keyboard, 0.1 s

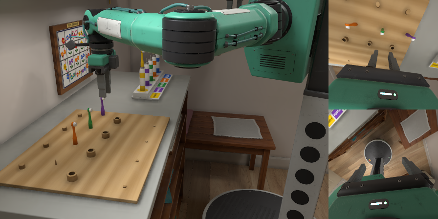R 311 89 1350, 0 100 0, 53 0 85, 110. L -180 288 854, 1 100 0, 17 0 99, 31. Base. Camera 426, 1 38 93, 100 -2 0

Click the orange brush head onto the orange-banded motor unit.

L> a14 f2 s22
